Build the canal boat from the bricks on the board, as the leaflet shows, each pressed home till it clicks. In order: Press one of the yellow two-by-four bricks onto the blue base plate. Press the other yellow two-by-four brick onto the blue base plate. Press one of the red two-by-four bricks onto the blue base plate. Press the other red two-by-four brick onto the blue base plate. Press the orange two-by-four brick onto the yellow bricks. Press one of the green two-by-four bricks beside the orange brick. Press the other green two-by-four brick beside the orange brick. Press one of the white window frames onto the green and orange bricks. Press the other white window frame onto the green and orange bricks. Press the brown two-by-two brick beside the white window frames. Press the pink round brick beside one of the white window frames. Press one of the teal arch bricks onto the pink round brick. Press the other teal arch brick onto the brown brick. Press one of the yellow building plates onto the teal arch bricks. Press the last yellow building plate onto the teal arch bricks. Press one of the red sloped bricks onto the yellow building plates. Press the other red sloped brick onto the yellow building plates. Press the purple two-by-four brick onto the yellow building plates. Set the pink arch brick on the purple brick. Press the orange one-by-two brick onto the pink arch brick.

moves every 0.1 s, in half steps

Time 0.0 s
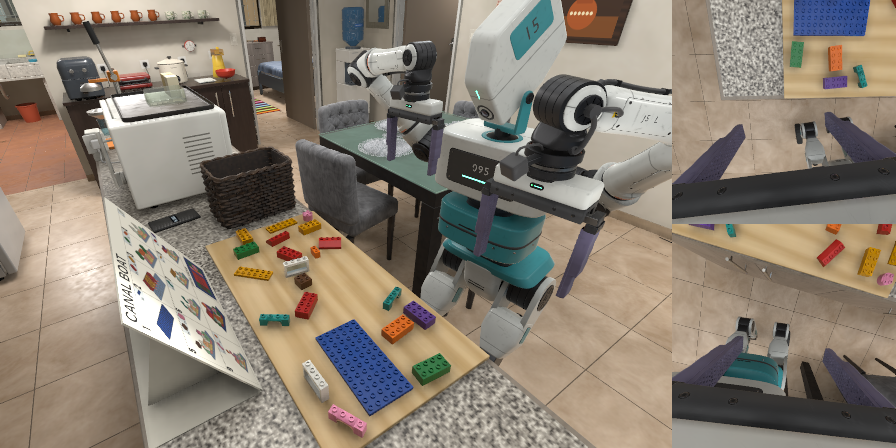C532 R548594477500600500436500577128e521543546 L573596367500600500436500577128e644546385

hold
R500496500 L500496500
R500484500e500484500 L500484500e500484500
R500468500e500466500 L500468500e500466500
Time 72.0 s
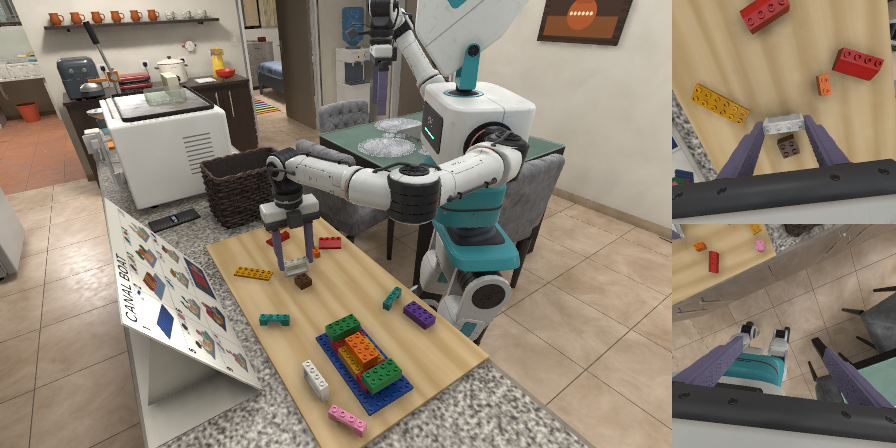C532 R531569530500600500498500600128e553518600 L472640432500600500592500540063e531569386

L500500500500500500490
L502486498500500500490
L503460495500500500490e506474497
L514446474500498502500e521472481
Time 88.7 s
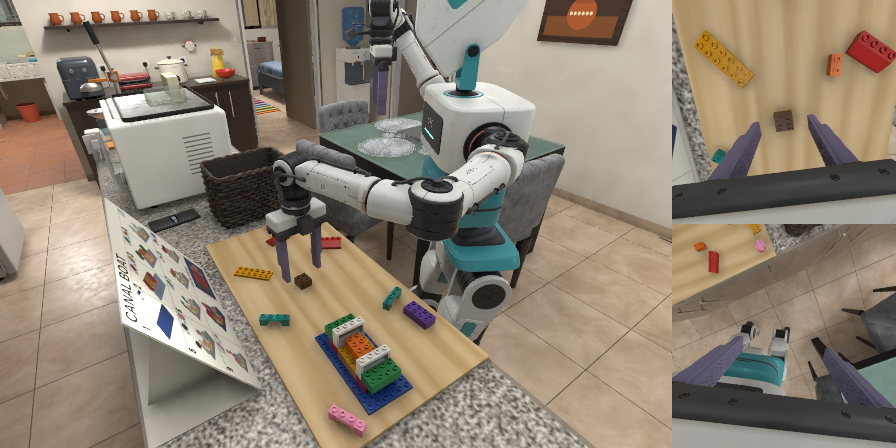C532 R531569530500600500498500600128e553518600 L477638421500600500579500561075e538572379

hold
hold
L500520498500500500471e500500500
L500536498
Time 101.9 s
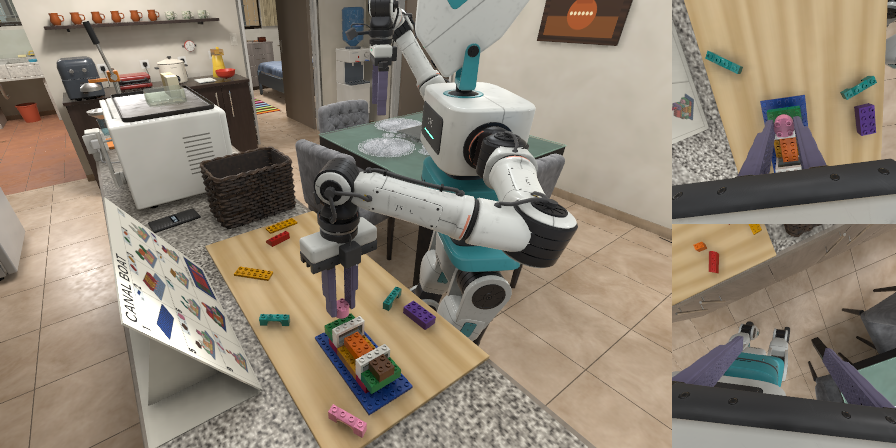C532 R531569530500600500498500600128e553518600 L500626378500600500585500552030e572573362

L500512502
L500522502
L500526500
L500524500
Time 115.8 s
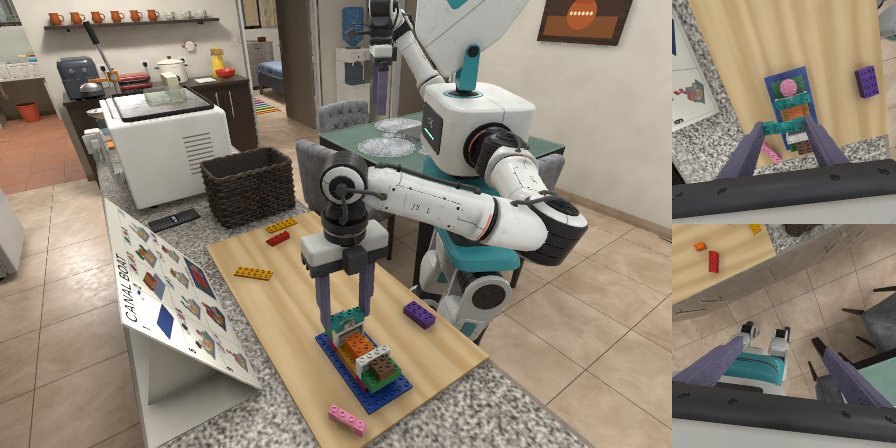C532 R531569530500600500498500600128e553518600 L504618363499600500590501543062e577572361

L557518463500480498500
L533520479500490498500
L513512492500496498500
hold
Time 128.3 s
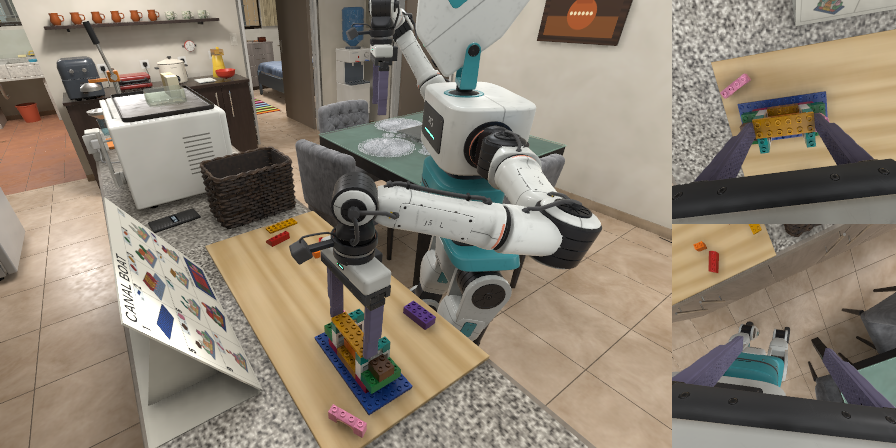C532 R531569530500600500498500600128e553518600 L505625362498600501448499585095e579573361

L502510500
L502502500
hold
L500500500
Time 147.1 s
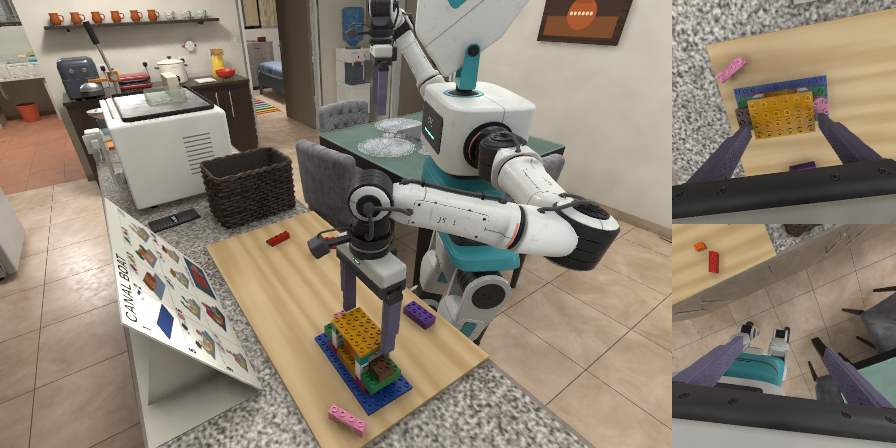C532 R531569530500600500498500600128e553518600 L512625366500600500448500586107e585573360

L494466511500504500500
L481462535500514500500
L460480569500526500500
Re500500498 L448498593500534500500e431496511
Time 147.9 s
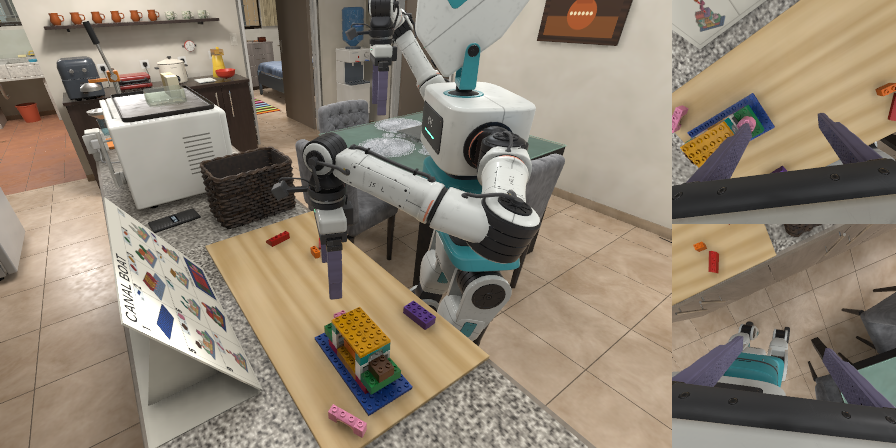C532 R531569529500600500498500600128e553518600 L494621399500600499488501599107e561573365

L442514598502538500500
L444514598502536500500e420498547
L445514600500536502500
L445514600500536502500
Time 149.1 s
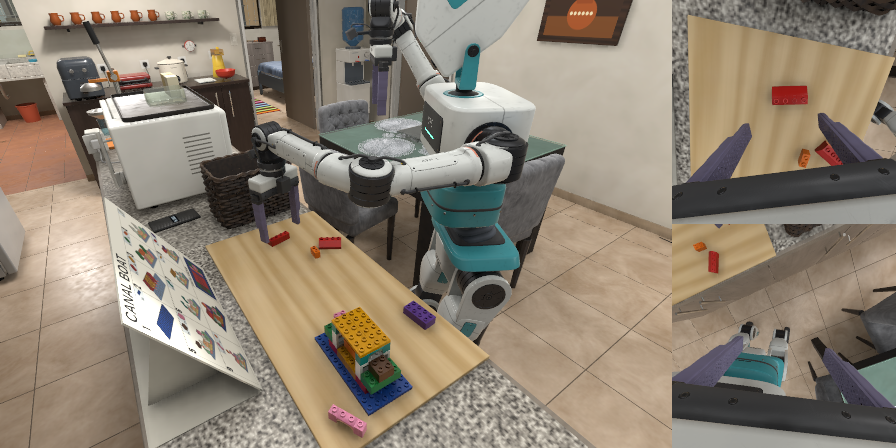C532 R531569530500600500498500600128e553518600 L458634463501600500565500576107e516574413

L463530562500524502500
L477524536500514502500
L490512512
hold
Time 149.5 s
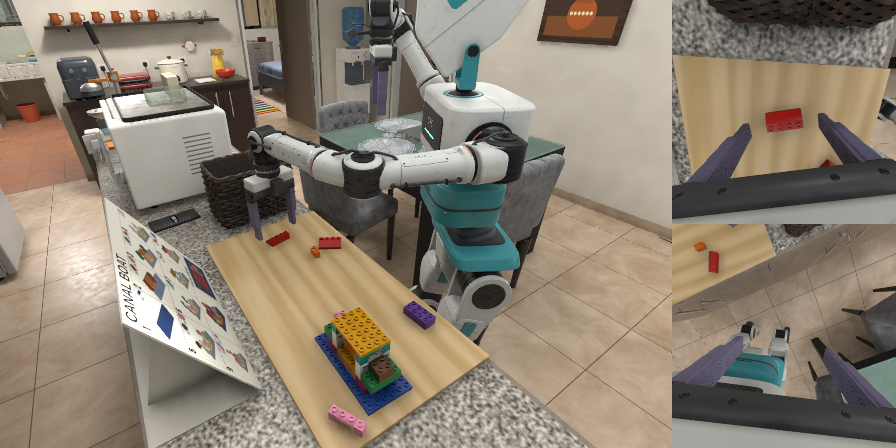C532 R531569530500600500498500600128e553518600 L454638470501600499571500570107e513576424

hold
L500500500
L500510502500500500471
L500528500
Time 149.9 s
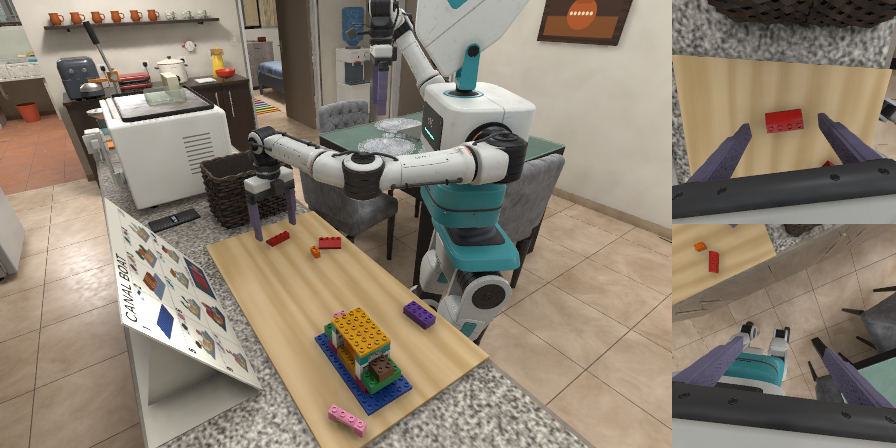C532 R531569530500600500498500600128e553518600 L454639470500600500571500570107e513576424

L500534500
L500526500
L500516500
hold
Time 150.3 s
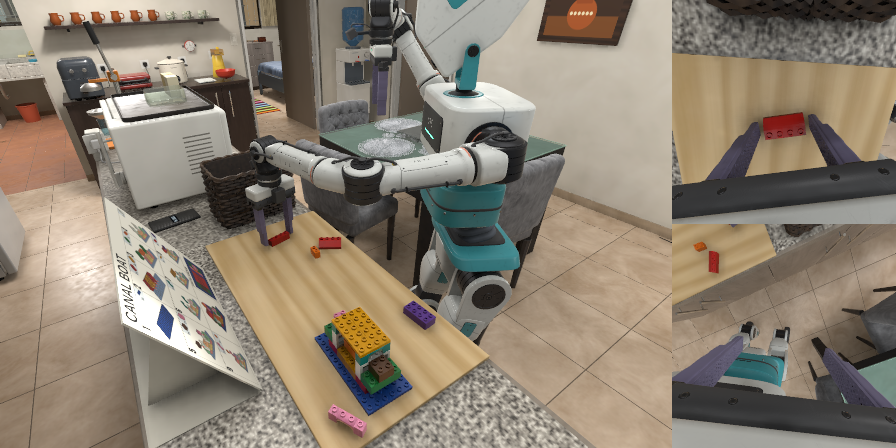C532 R531569530500600500498500600128e553518600 L454645470500600500571500570078e513579424

hold
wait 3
L500500500500502502460
L500500500500502502460
L500500500500500500460
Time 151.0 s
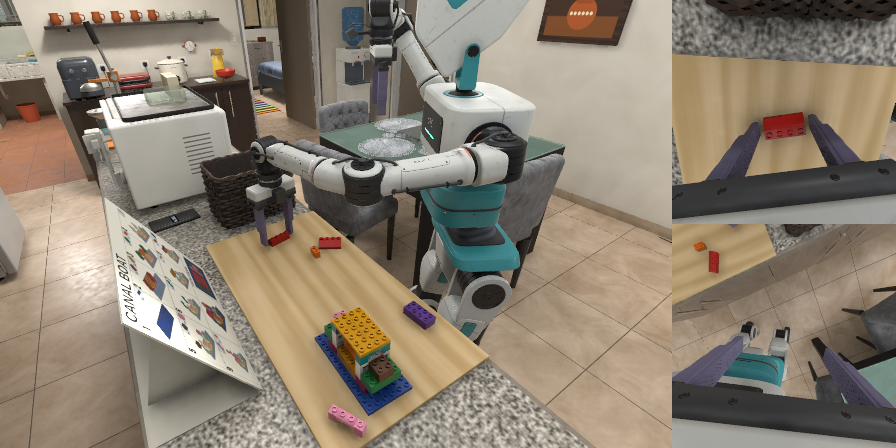C532 R531569530500600500498500600128e553518600 L454645470499600500572501569077e513580423

hold
L500500500500500500490
L500500500500500500490
L503486493500498500490
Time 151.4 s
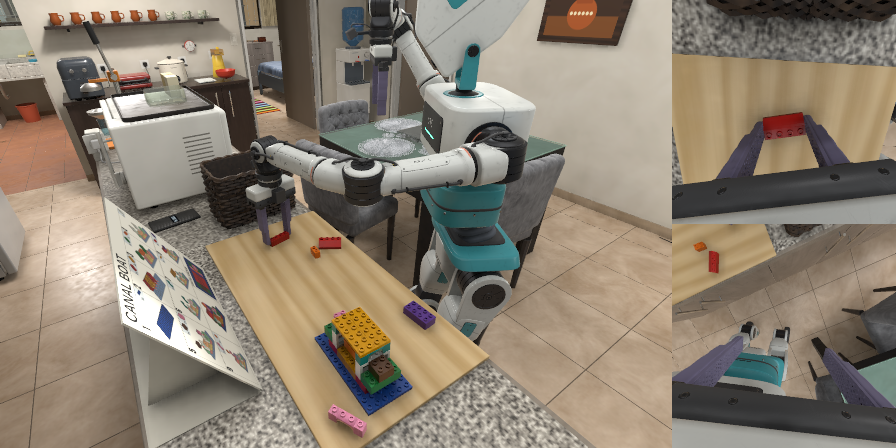C532 R531569530500600500498500600128e553518600 L454644470500600500572501570062e513580423

L508462485500494500500
L518446461502486500500
L534448430502476500500
L544456406500468498500e534480404
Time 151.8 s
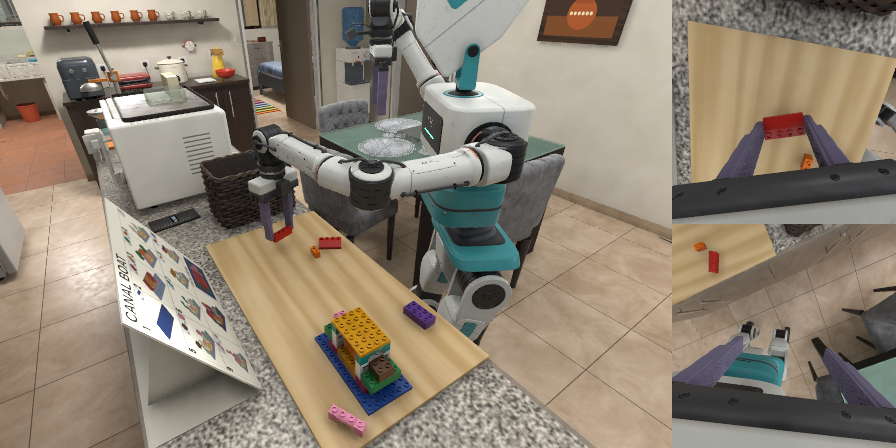C532 R531569530500600500498500600128e553518600 L459634459499600500561501579062e516576413

L549464399500466498500
L551470397500464498500
L551474397500464498500
L551476395500464498500
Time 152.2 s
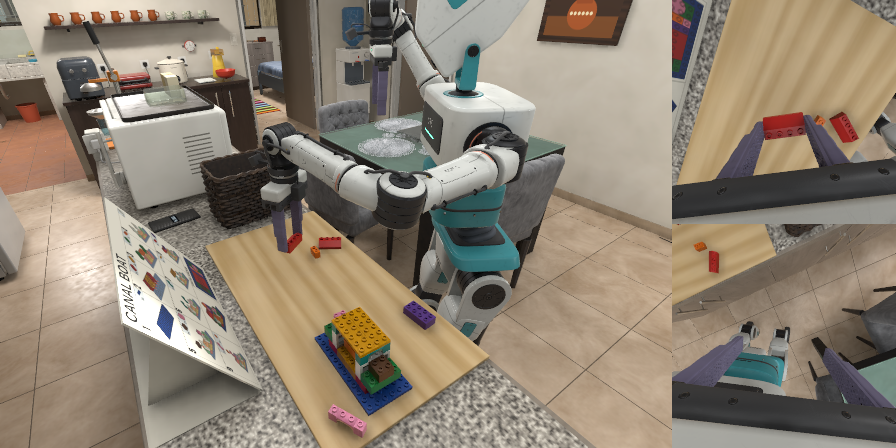C532 R531569530500600500498500600128e553518600 L469628439499600500541500591062e526574392

L553478395500464498500
L551480395500464498500e569488433
L551482395500464498500
L551482395500464498500
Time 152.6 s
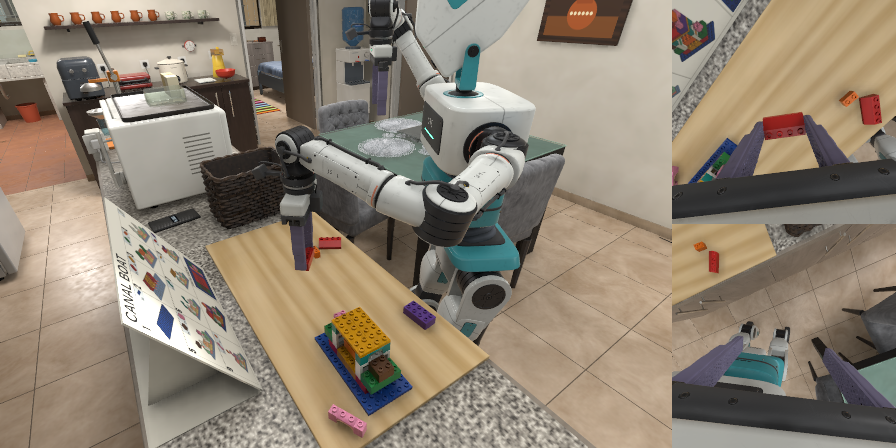C532 R531569530500600500498500600128e553518600 L481623413499600500511500599062e542572376

L551484395500464498500
L551486395500464498500
L551486395500464498500
L551486395500464498500
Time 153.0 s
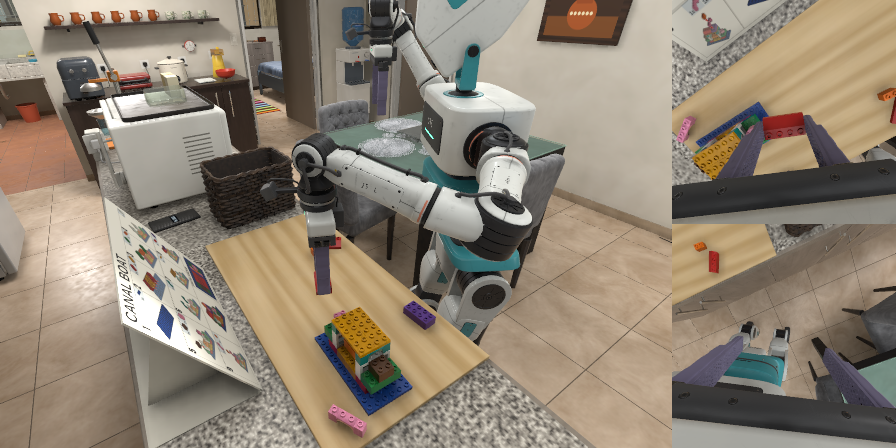C532 R531569530500600500498500600128e553518600 L492620390500600501484499599062e558573366

L551486395500464500500
L551488395498464500500
L551490395498464498500
L544492406500468498500
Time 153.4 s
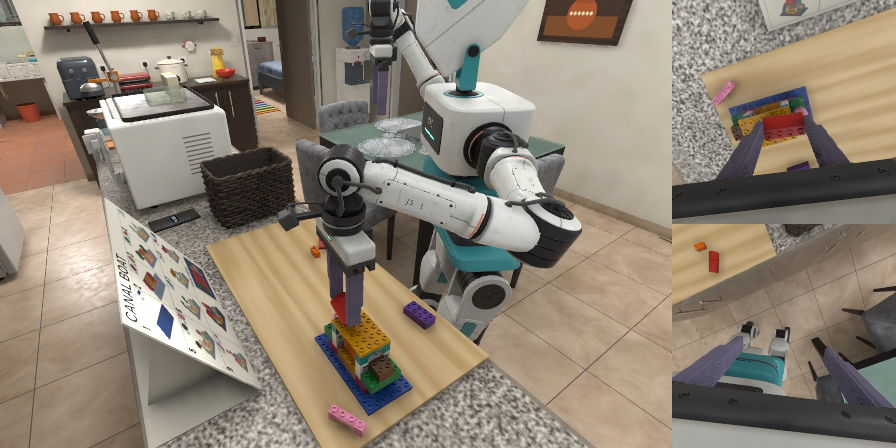C532 R531569530500600500498500600128e553518600 L503617367500600501457500590062e573573362

L535498426500474500500
L523502452498484500500
L509500480
hold
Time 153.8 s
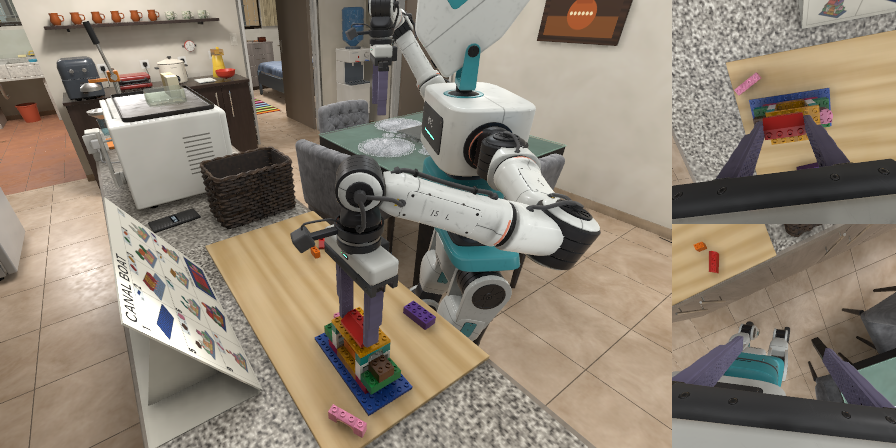C532 R531569529500600500498500600128e553518600 L507617358500600500449500586062e579573361

hold
L500500500
L500506500500498500500
L500514500
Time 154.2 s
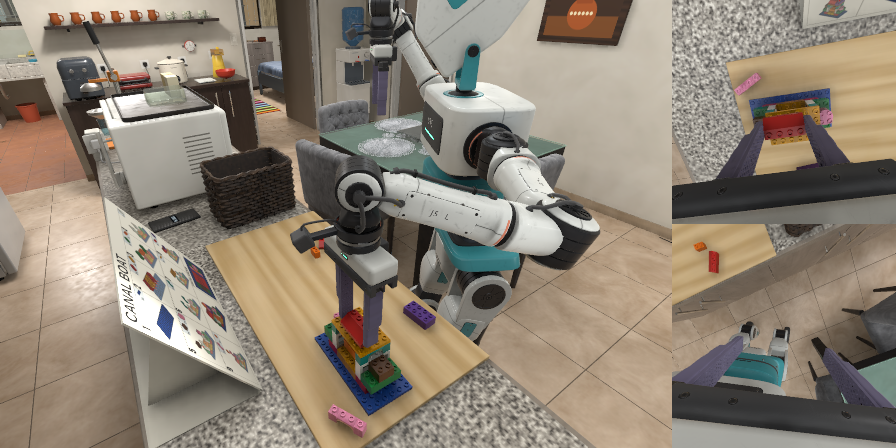C532 R531569530500600500498500600128e553518600 L507618358500600500448500585062e579573361

L498520500
L500518500
L500512500
L500508500
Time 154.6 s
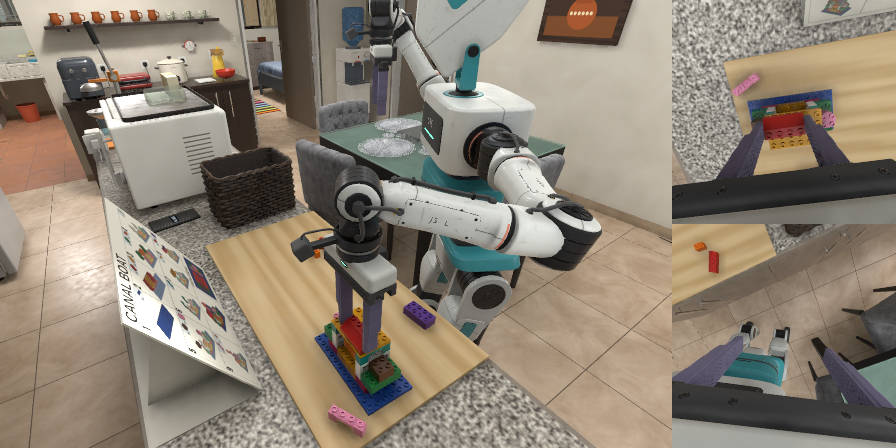C532 R531569530500600500498500600128e553518600 L507621358500600500448500585062e579573361

L500506500
hold
L500506500
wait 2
L500514500
L500524500
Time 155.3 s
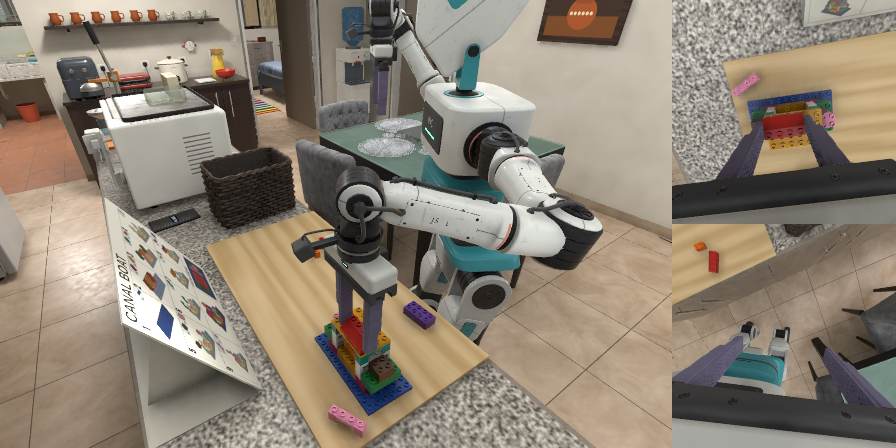C532 R531569530500600500498500600128e553518600 L507621358499600500448499585062e580573361

L500530500
L500530500
hold
L500524500
L500514500
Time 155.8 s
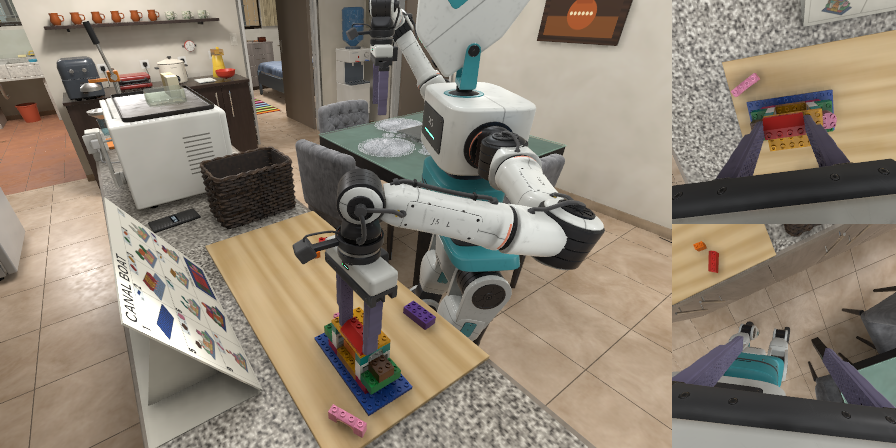C532 R531569530500600500498500600128e553518600 L507622358499600499448500586062e580573361

L500502500
L500500500
hold
hold
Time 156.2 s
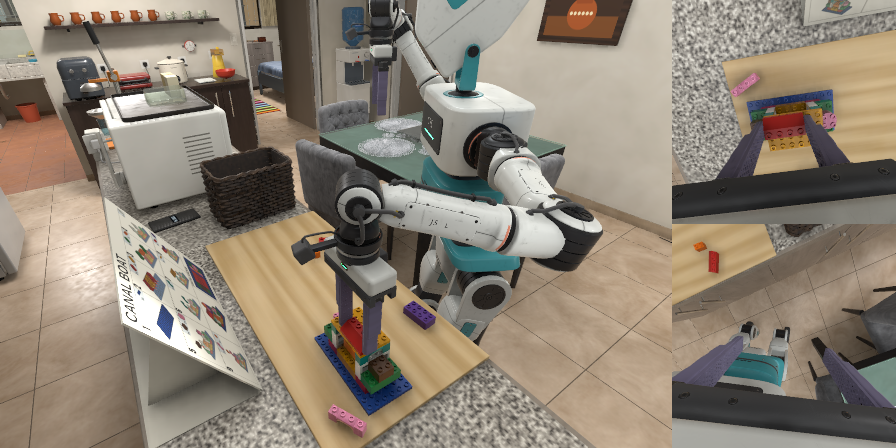C532 R531569530500600500498500600128e553518600 L507622358500600500448500585062e580573361

L500500500500500500515
hold
hold
hold
hold
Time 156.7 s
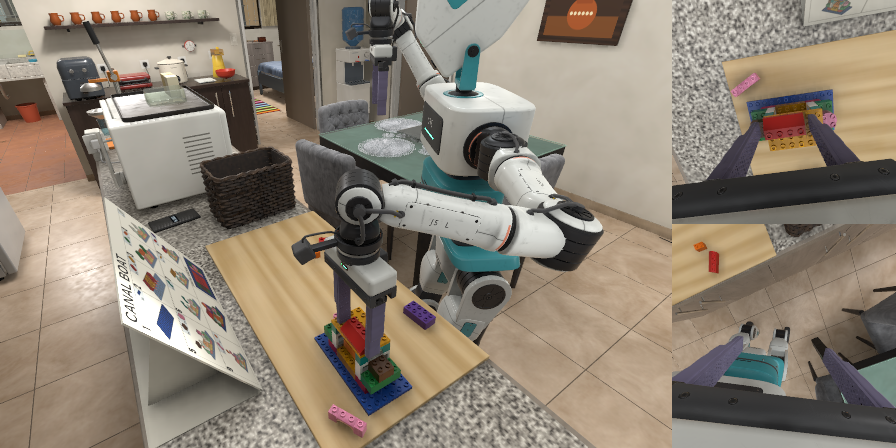C532 R531569530500600500498500600128e553518600 L507622358499600500448500585076e580573361

hold
L499486504500502500500
L500462510500506500500
L496458537500522500500
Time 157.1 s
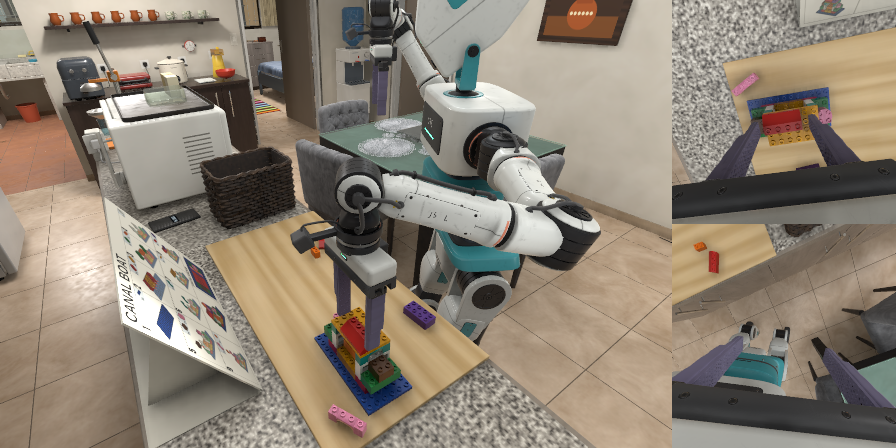C532 R531569529500600500498500600128e553518600 L507617360499600500451500587077e579573361

L488474577500546500500e479492505
L484494604500562498500e473494506
L483504612500566498500e465496507
L483510614502566500500
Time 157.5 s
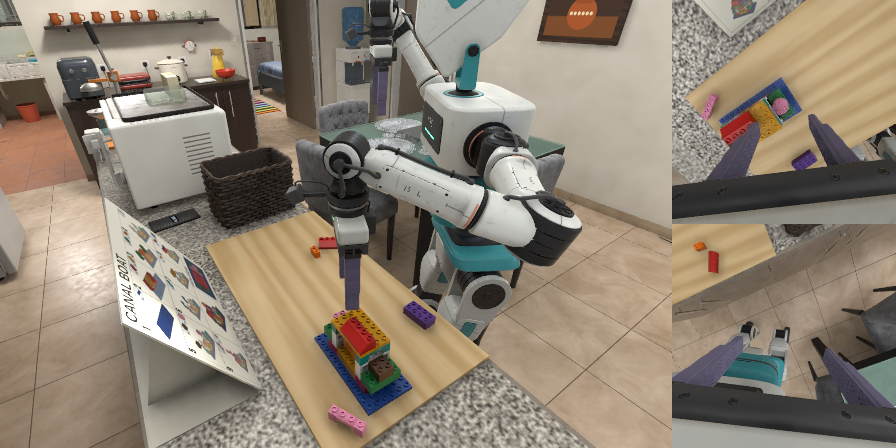C532 R531569530500600500498500600128e553518600 L503616382500600499495501600077e573572362

L483514612502566500500
L485518612502566500500
L485520612500564500500
L483520612500564500500
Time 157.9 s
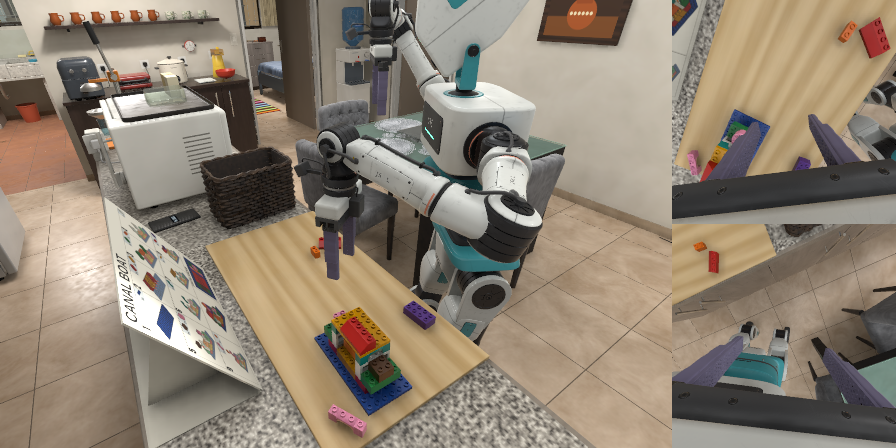C532 R531569529500600500498500600128e553518600 L500620407500600499544501590077e561572365

L483520610502564500500e434498530
L485522610502564500500
L485524610502564500500
L485528610502564500500
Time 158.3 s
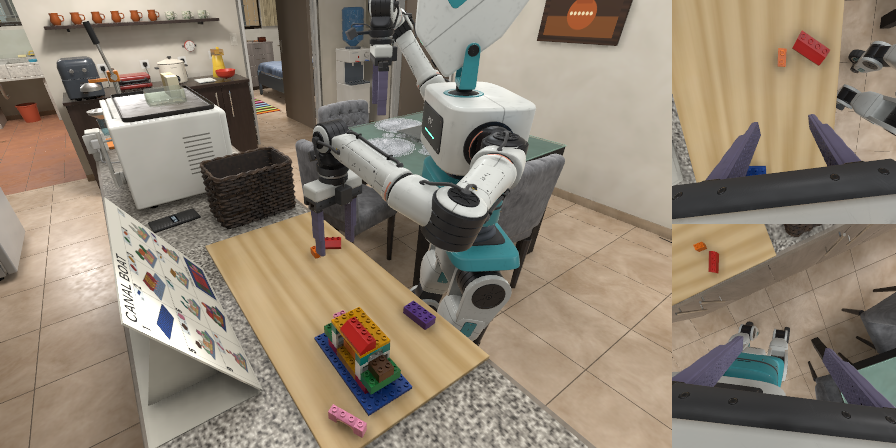C532 R531569530500600500498500600128e553518600 L497624428500600499578500563077e545573374

L482530608502564500500
L484534606500564500500
L484538606500562502500e437510564
L488542591502552502500
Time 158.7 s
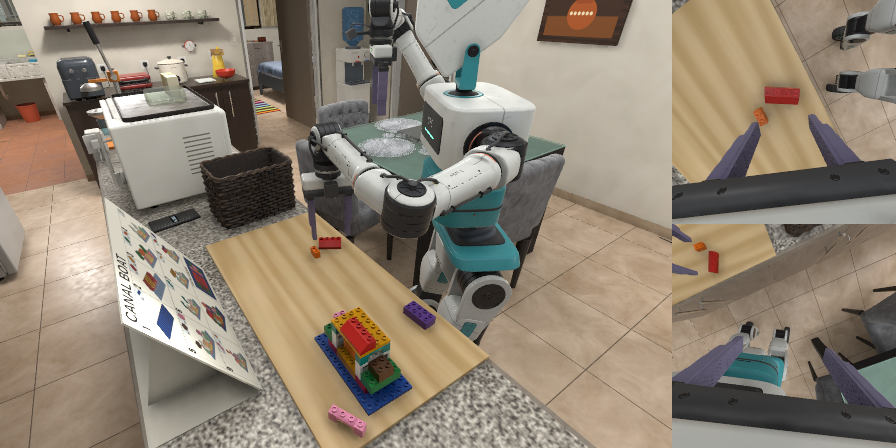C532 R531569530500600500498500600128e553518600 L493633455500600499599500514077e530576388

L490542564502538502500
L493532535502522500500
L498514514
L500502502
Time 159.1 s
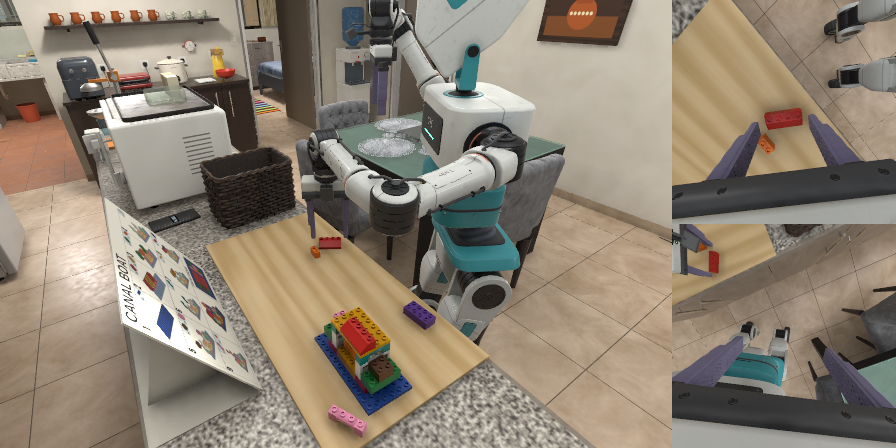C532 R531569529500600500498500600128e553518600 L493638462500600500600500500077e525579394

hold
hold
hold
L500520500
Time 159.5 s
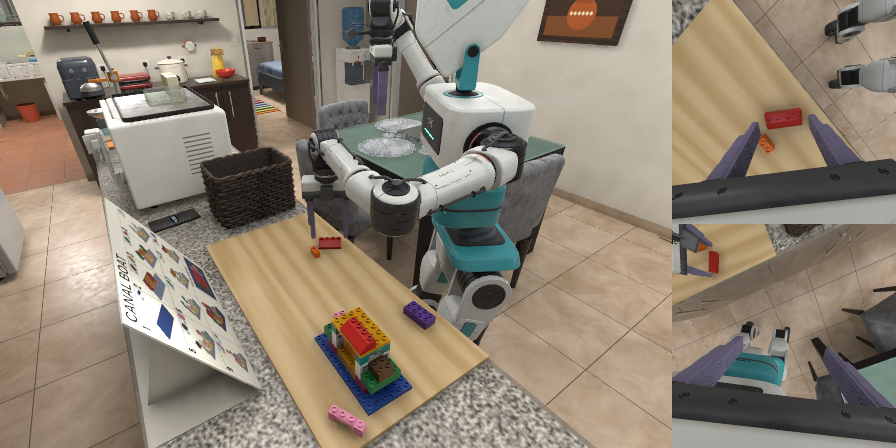C532 R531569530500600500498500600128e553518600 L492638461500600500600500500077e525579394

L500536502
L500534500
L498520500
hold
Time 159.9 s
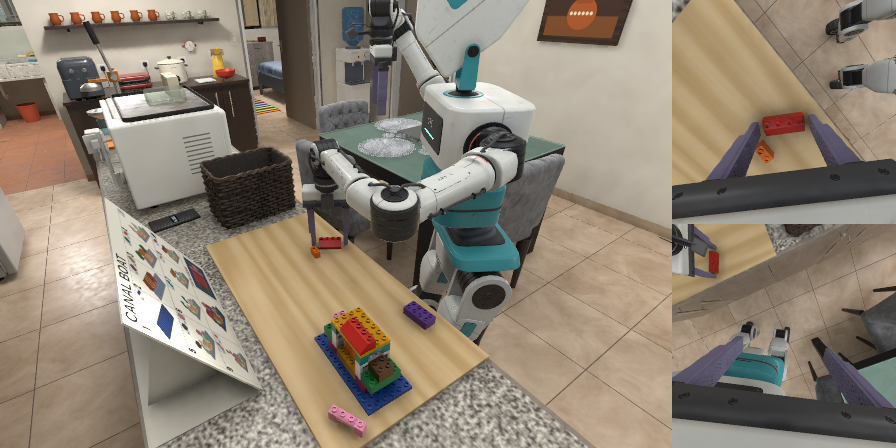C532 R531569530500600500498500600128e553518600 L492645461500600500600500500077e525582394

L500502500
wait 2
L500500500500500500460
L500500500500500500460
L500500500500500500460
hold
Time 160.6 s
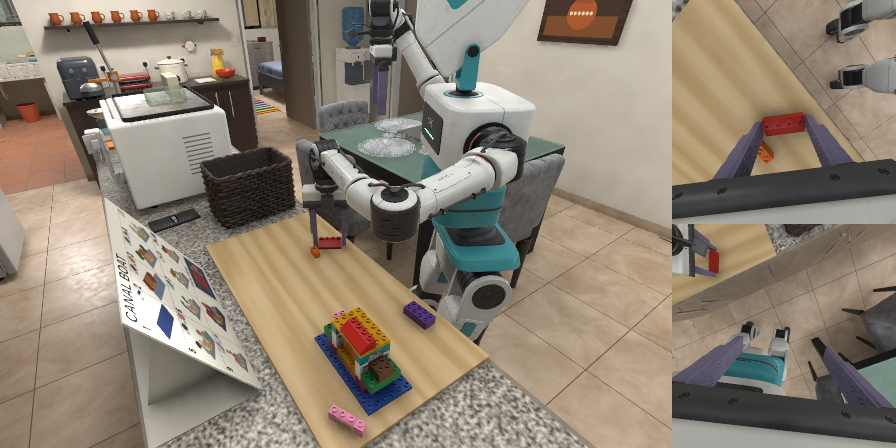C532 R531569530500600500498500600128e553518600 L492645462500600500600500500068e525582394

L500500500500500500490
L500500500500500500490
L502484498500500500490
L501458494500498500500
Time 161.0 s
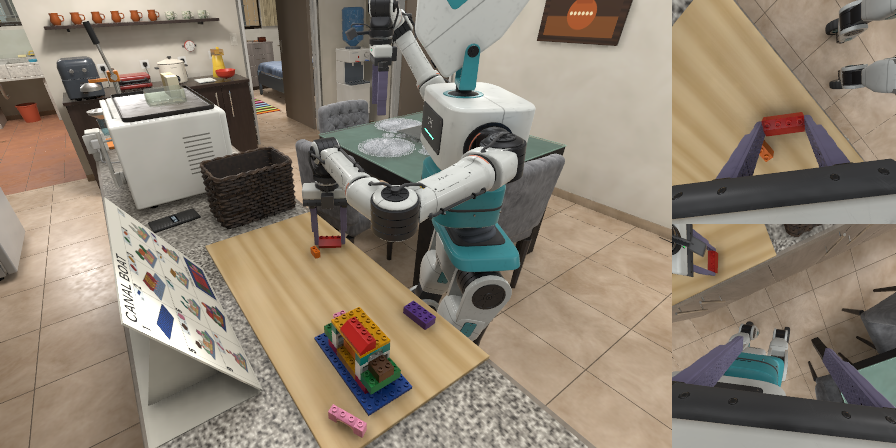C532 R531569530500600500498500600128e553518600 L493642461500600500600500501062e525582394

L506442473500484500500
L515440439500462500500
L521446412500446500500
L523454401500438500500
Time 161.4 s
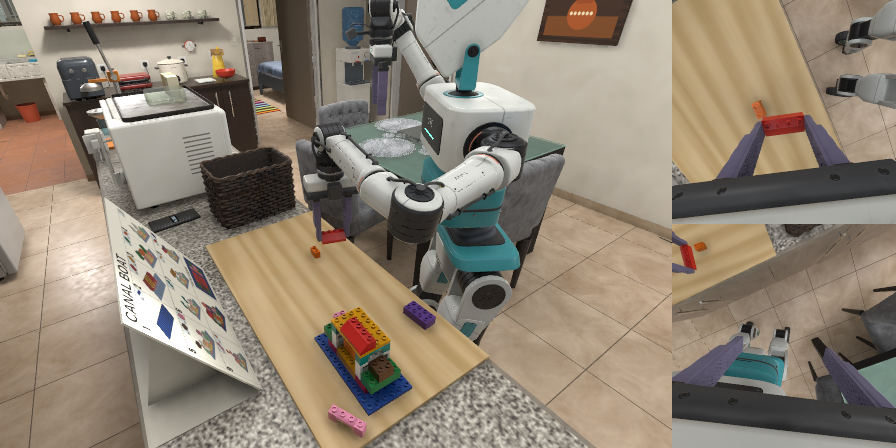C532 R531569529500600500498500600128e553518600 L496630447499600501595501531062e532577385

L523464399500436498500e569480435
L525470397500436498500e574480442
L524472395498436498500
L524474393498436498500
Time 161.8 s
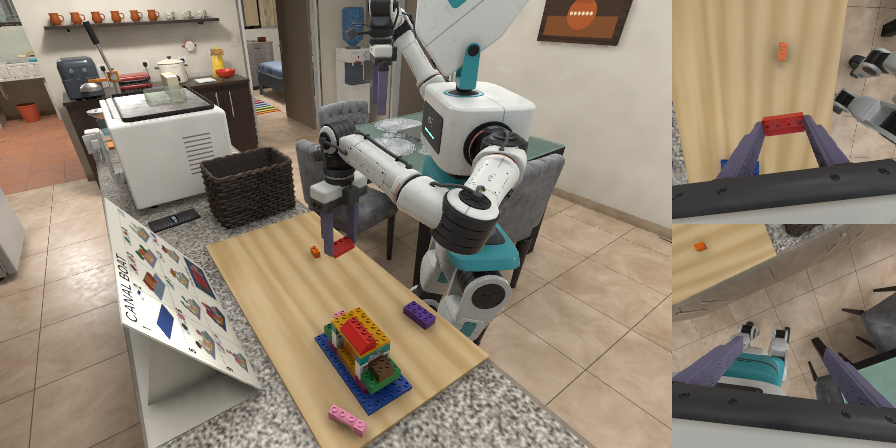C532 R531569529500600500498500600128e552518600 L501623424500600500569500573062e549573371

L524476393500436498500
L524476393500434500500
L524478393498434500500
L524480393498436498500
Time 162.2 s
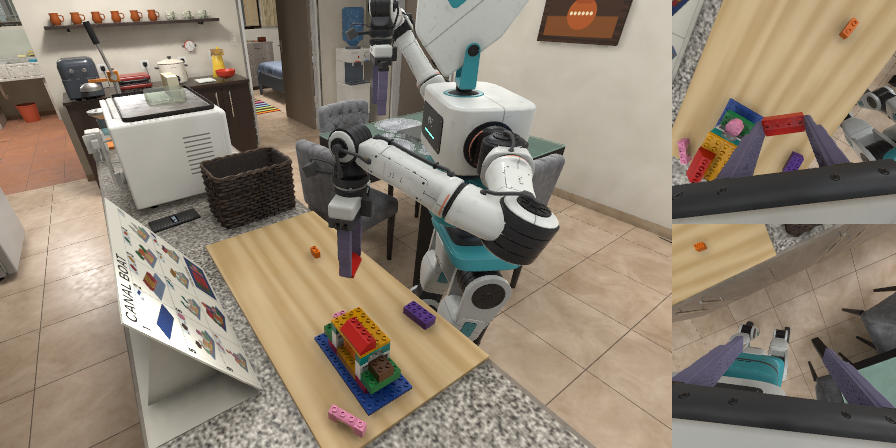C532 R531569530500600500498500600128e552518600 L506618400500600500525500597062e566572364

L524484393500436498500
L522486393500434500500
L524486393498434500500
L524486393498434500500
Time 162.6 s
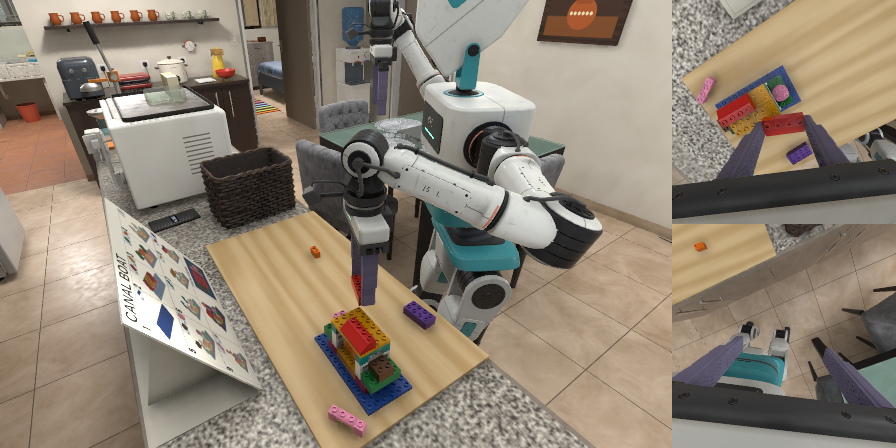C532 R531569529500600500498500600128e553518600 L510615380500600501482499598062e579572361

L522492406498442500500
L517502425498454498500
L511506454498472498500
L503504481498488500500
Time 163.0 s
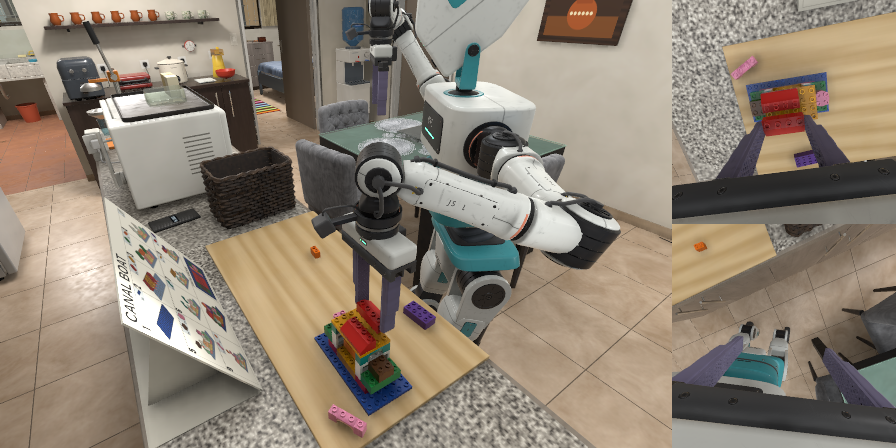C532 R531569529500600500498500600128e553518600 L514615363500600500448500585062e585572360

hold
hold
L500510500
L500522500
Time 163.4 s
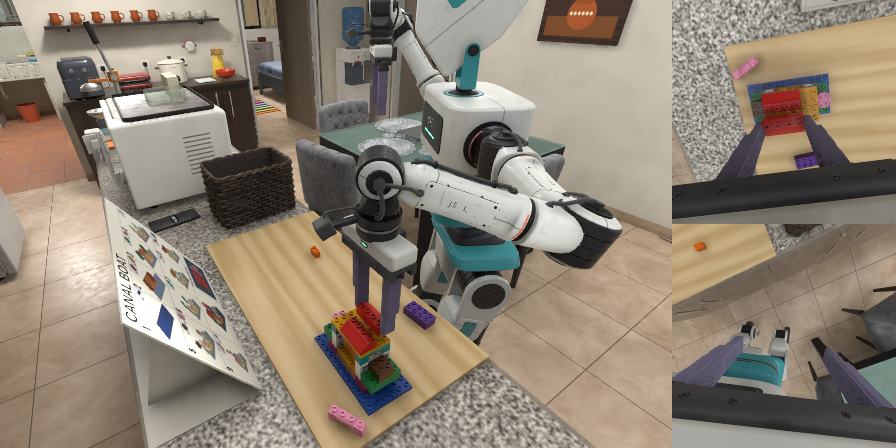C532 R531569530500600500498500600128e553518600 L514616363500600500448500585062e585572360

L500526500
L498524500
L498516500
L498510500
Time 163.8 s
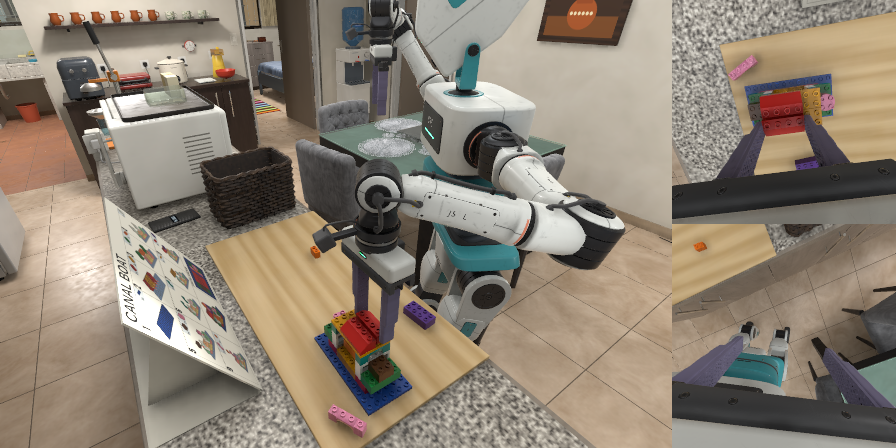C532 R531569530500600500498500600128e553518600 L514620363500600500448500585062e587572360

L498506498
L498506498
hold
L500502500
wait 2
L500512500
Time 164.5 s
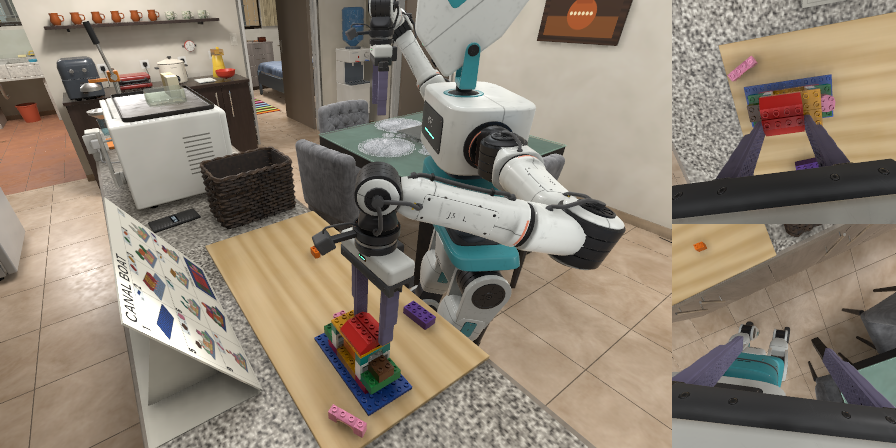C532 R531569530500600500498500600128e552518600 L514621363500600500448500585062e587572360

L500522500
L500526500
L500530500502500498500
L500526500
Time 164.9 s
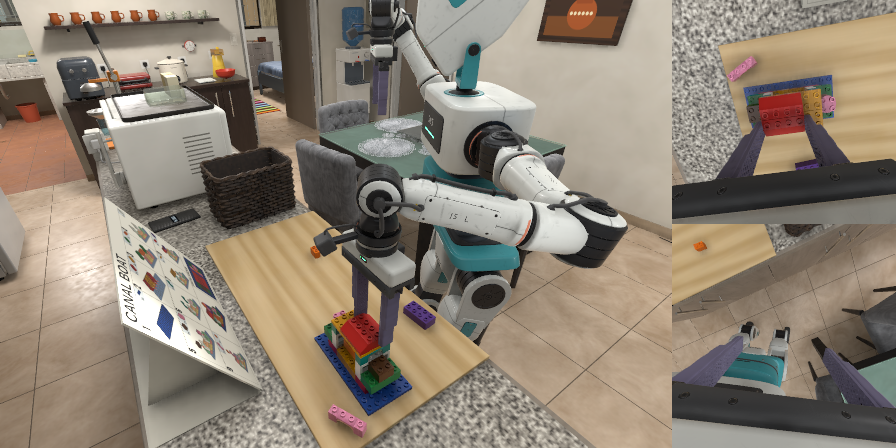C532 R531569530500600500498500600128e552518600 L514622363499600499448500585063e587572360

L500524500
L500512500
L500502500
L500500500
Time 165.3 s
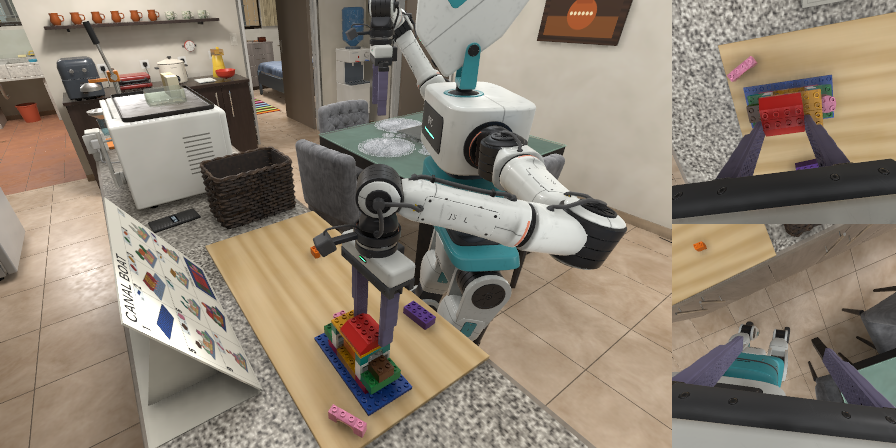C532 R531569530500600500498500600128e553518600 L514622362499600500448500585062e587573360

hold
hold
L500500502500500500515
hold
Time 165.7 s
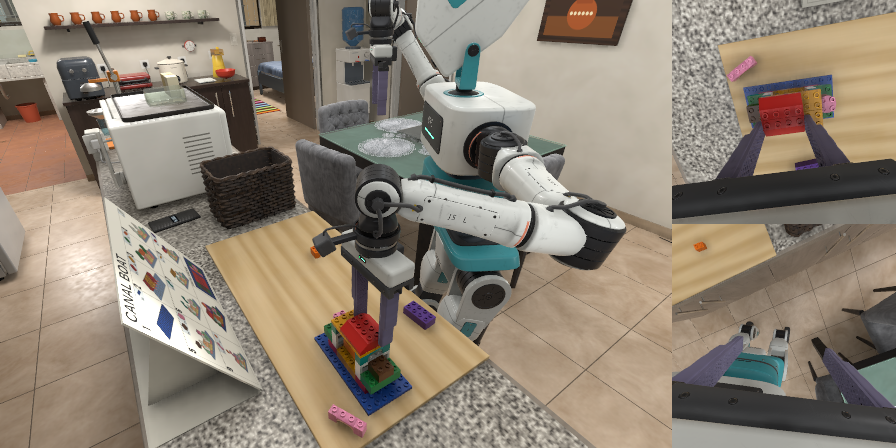C532 R531569529500600500498500600128e553518600 L514622363499600500448500585062e587573360

L500500500
hold
hold
hold
L503486504
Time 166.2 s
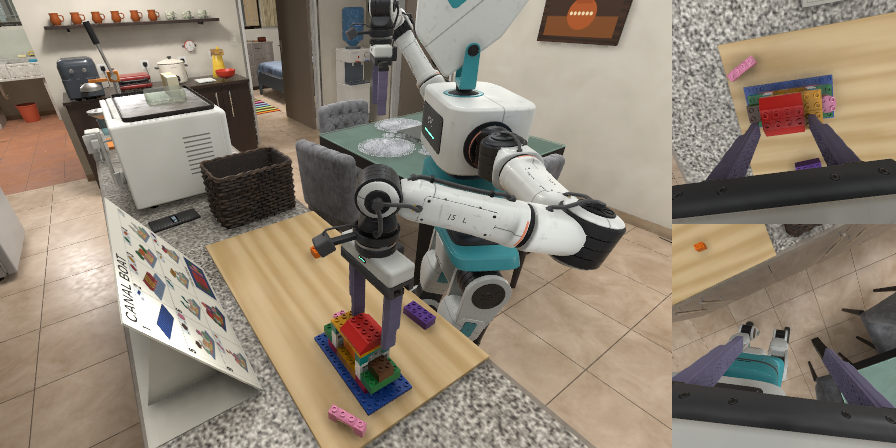C532 R531569530500600500498500600128e553518600 L514622363500600500448500585077e587572360

L507458507
L527460528500498500500
L556490558500494500500
L574522576500492498500e565506502
